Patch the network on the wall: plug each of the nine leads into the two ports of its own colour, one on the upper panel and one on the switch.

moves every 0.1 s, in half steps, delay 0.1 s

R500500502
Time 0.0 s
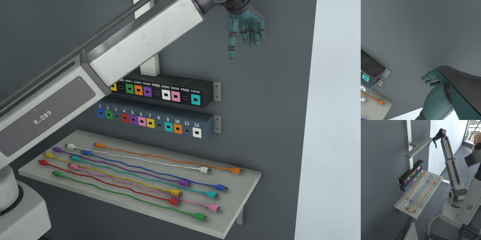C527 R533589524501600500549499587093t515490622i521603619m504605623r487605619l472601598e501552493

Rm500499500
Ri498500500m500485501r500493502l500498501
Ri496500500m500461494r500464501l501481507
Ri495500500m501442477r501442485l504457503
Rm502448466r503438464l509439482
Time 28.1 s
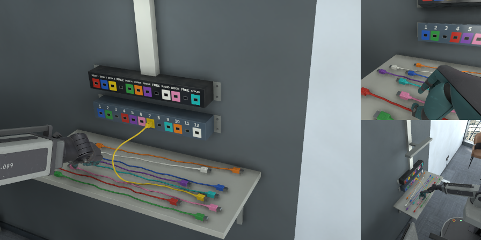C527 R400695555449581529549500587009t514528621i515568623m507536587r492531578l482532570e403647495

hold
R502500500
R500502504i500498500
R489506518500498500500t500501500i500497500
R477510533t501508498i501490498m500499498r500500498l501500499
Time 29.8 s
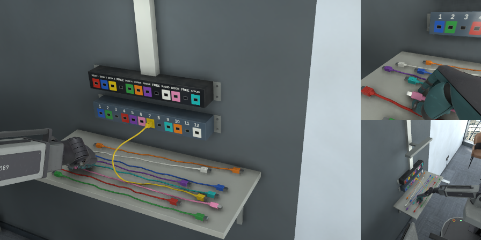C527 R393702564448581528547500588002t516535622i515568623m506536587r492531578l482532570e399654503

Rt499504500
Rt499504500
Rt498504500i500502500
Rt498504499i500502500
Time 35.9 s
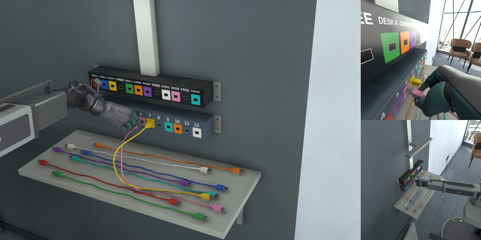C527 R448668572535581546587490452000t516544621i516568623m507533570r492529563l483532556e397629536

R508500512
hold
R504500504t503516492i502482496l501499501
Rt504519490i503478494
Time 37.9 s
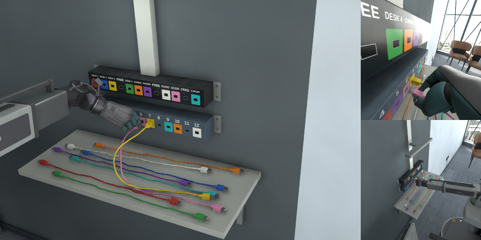C527 R448669572533585542588489454000t518544621i516568623m507532570r492529563l483531556e398629537

hold
hold
hold
R504502498
R506502500
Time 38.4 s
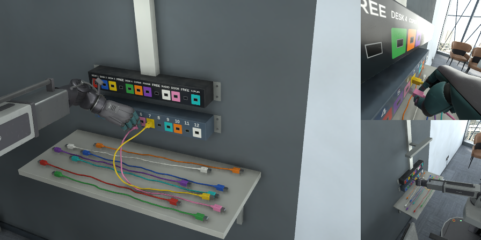C527 R448669572532586541588489455000t517544621i515568622m507532570r492529563l483531556e398628538

R508502508
R510500514
R508500512
R506500506t502515493i502484497l501500501
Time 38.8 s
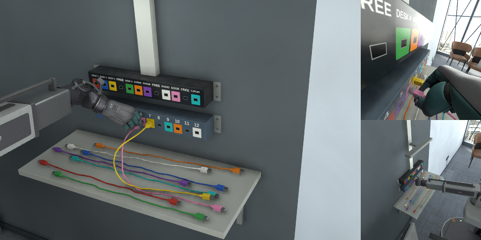C527 R449669574532586540588489455000t516544621i515568622m507532570r492529563l483531556e399629540

Rt504518491i503480495
Rt504521489i504476493
R502502504t505525485i505471490
R500502498t506528482i506468488
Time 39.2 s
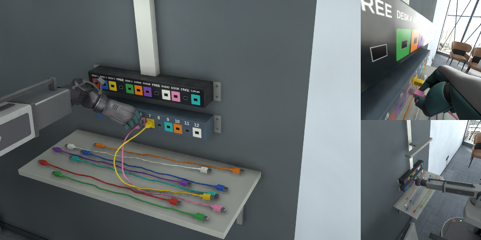C527 R449669574532586540588489454000t515545620i515568622m507533570r492529563l483531556e400629540

R496502490500500500500t506530481i506466487l500500501
R494500488
R496500488t503523487i504474492
R498500494t501515493i502483496l501500500
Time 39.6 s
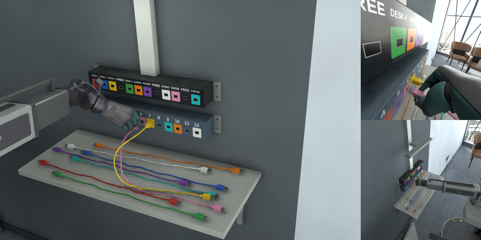C527 R448669572532586541588488454000t517545620i516567622m507532570r492529563l483531556e399629538

Rt501512494i502487497
Rt501512495i502486497
hold
hold
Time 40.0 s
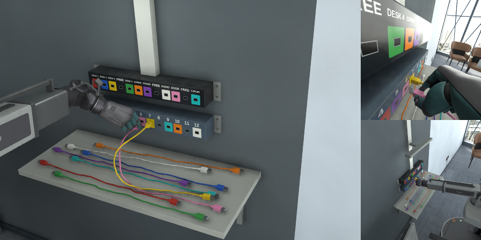C527 R448669572532586540588488454000t517544621i515568622m507532570r492529563l483531556e398629538

R502496504496500500500
R500492508494498498500
hold
hold
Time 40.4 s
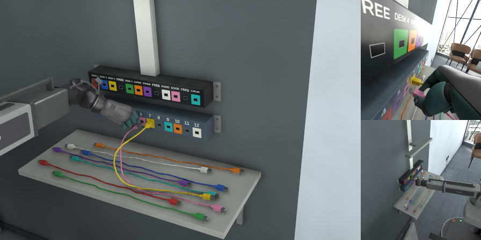C527 R448668572533586539588487455000t517544621i515568622m507532570r492529563l483531556e398628539

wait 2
R504498502
R504498504
R506500508
R508500510
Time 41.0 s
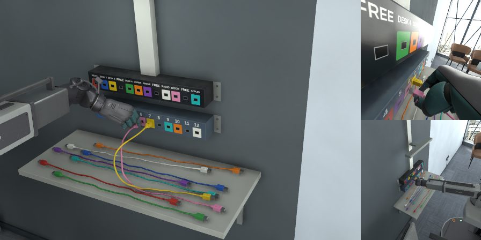C527 R448668573533586539588486455000t517544621i515568622m507532570r492529563l483531556e398628539

R510500512
R506500508
Rt503516492i503482496l501500501
Rt503520489i503478494
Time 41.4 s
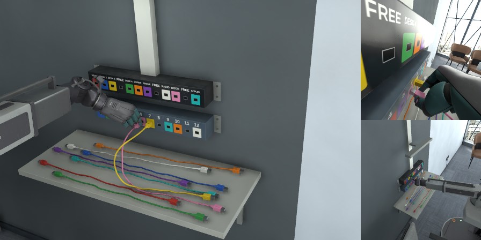C527 R449668574533586538588486455000t515544621i515568622m507533570r492529563l483531556e399628541

Rt504523487i504475493
Rt504526485i505471491
Rt505529481i506466487
R500500498
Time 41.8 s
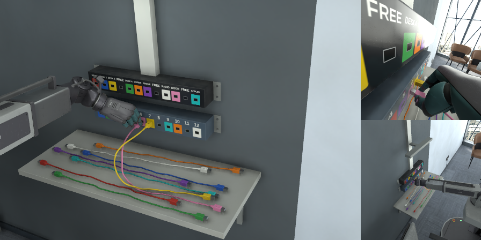C527 R449668575533586538588486455000t515545620i515568623m507533570r492529563l483531556e399628541

R496502492
R494502488500502500500t505528482i505467487
R494500488t504521489i503475492
R498500492t503513494i502485496l500501500
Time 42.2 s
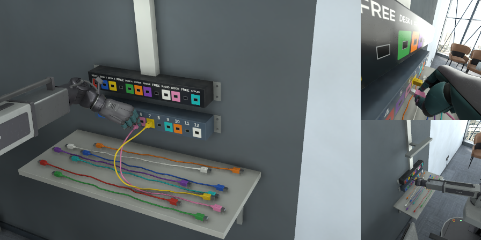C527 R448668573533586538588486455000t515545620i516567623m507533570r492529563l483531556e398628540

Rt503512495i502486497
R502500498
Rt501513494i501486497l501500501
hold
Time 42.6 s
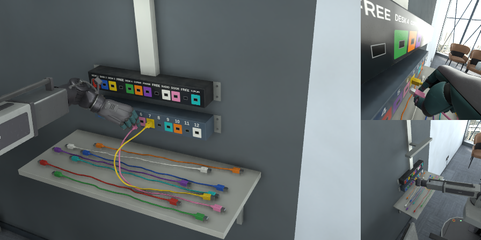C527 R448668572533586538588486455000t517544621i516568623m507532570r492529563l483531556e397628539

hold
hold
R506502500498500510500
R508504502495500518500
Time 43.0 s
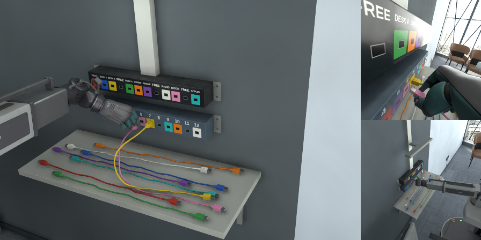C527 R448668572533586538588487455000t517544621i515568622m507532570r492529563l483531556e397628539

R510504502493500518500
R508504500494500514500
R506502500498500510500
hold
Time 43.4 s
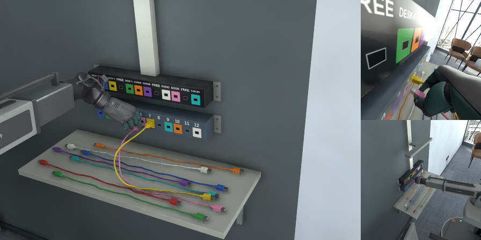C527 R449669572522591535589495455000t517544621i515568622m507532570r492529563l483531556e402625541

hold
hold
R502500502
R504500502
R506500506
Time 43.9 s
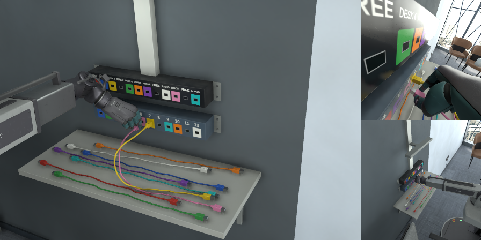C527 R449669572521591535589496455000t517544621i515568622m507532570r492529563l483531556e403624541

R508500508
R508500512
R508500512
R506500508
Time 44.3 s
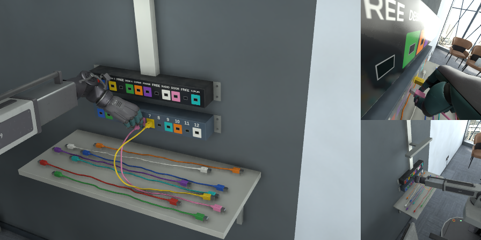C527 R450669574521591535589496455000t516544621i515568622m507532570r492529563l483531556e404624543

Rt502517492i503482496
Rt504520490i504478494
Rt504523487i504475492
Rt505526485i505471490
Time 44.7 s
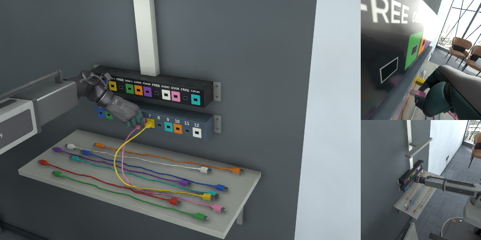C527 R450669574521591535589496455000t515544620i516568623m507532570r492529563l483531556e404624544

Rt507530481i506467487
R500500498
R496500490500500500500
R494502486t506529482i506469488
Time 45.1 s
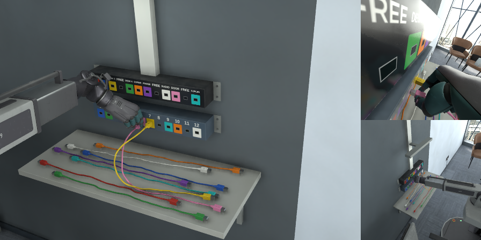C527 R450669574521591535589496455000t516545620i515567622m507532570r492529563l483531556e404624543

R496502488t502521488i504477493
R498500492t500513494i502486497l501500500
Rt500512494i502487497
hold
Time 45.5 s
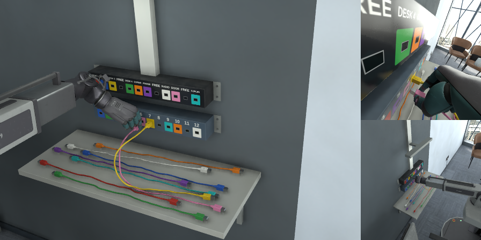C527 R449669572522591535589496455000t517544621i515568622m507532570r492529563l483531556e403624541

Rt500513494l500500501
hold
hold
R502498504504500498500
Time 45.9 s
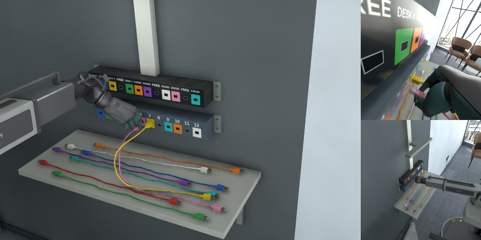C527 R449669572522591535589496455000t517544621i515568622m507532570r492529563l483531556e403624541

R500496508510500494500
R500496506
hold
hold
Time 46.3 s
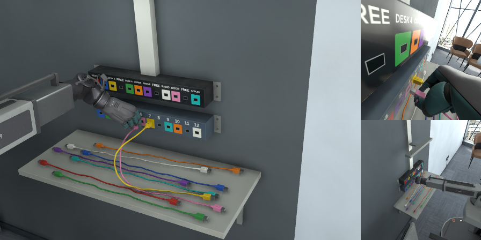C527 R449668573524589539589496454000t517544621i515568622m507532570r492529563l483531556e402625540

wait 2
R504500500
hold
R506502502
R508502508
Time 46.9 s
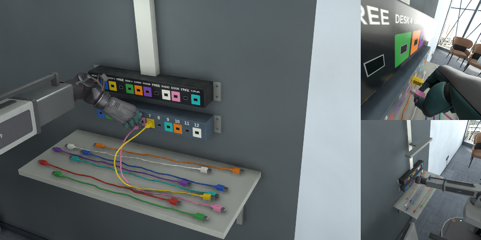C527 R449668573524589539589496455000t517544621i515568622m507532570r492529563l483531556e402625540

R508500510
R508500512
hold
Rt501515493i503484496l501500501
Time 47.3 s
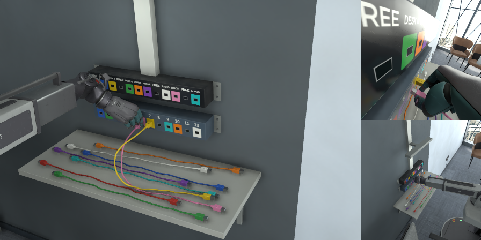C527 R450668575524589539589496454000t515544620i515568622m507532570r492529563l483531556e403625542

Rt503518491i503480495
Rt504521489i504476494
Rt505524487i504473492
Rt505527484i505470489
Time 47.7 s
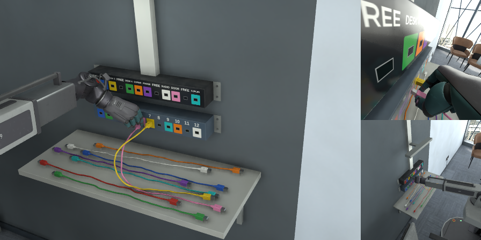C527 R450668575524589539589496454000t514544620i515567623m507532570r492529563l483531556e403625542

R502500504504500498500t506530481i506466487
R502500506512502494500t506531481
R502498508518504491500
R502498508520504489500t507530481
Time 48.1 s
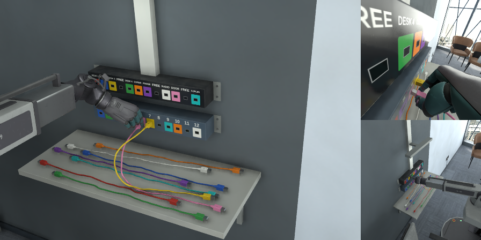C527 R450668575527586543588496453000t514545620i515567623m507532570r492529563l483531556e403626541

R502498508516502491500
hold
R504498508504500498500
hold
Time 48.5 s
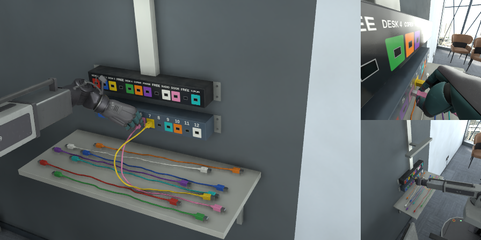C527 R450668575532581549587496450000t513546620i515568623m507533570r492529563l483531556e400628539

Rt510529482
hold
R500500498
R496502490500500500500
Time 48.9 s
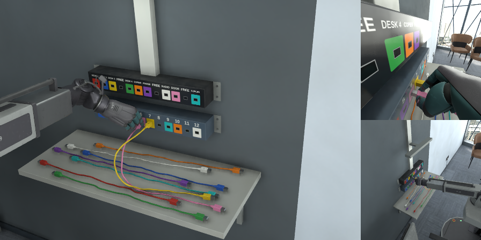C527 R450668575532581550587496450000t513546620i515568623m507533570r492529563l483531556e400628539

R494502486
R494500488t506523487i503473491l501500500
R498500492t504516493i501483496
Rt503513495i502486497
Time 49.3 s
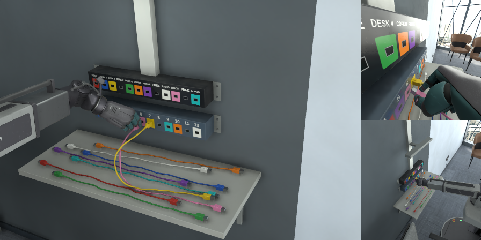C527 R449668573532581550586496450000t517545620i515567623m507532570r492529563l483531556e399628536

hold
Rt501513494i502486497
hold
R496496490500498504500
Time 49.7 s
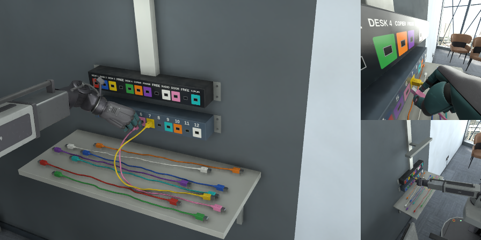C527 R449668573532581550586496450000t518544621i515568623m507532570r492529563l483531556e399629536

R491492474498492508500
R479496467498482508500
R465502473500472506500
R456508485500466504500
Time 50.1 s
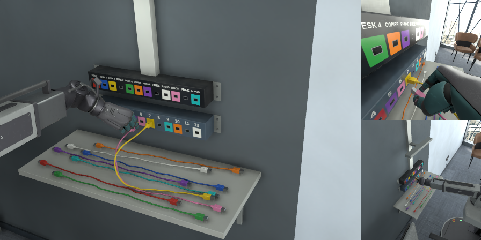C527 R445668568524582551591499458000t518544621i515568623m507532570r492529563l483531556e398626530

R456512499500464504500
R458514511500462504500t499514494l500500501
R458514513500462504500t500515492i503484496
R458514511500462502500t500519490i503480495
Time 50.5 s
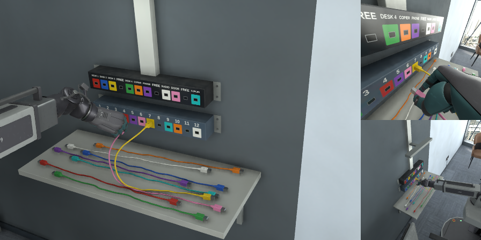C527 R435670568508583555599501483000t518544621i515568623m507532570r492529563l483531556e395627520

R456514511500462502500t502522488i504476493l501500501
R454514508500460504500t502525486i504473491
R454514504500460504500t503528483i505469489
R456516503500462502500t503530481i506466487
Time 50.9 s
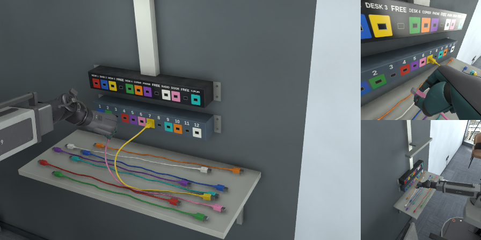C527 R424673570492583555599503511000t517544621i515567622m507532570r492529563l483531556e393629514

R456516501502462502500
R456518499502462504500
R456518495500460504500
R456522493500460502500
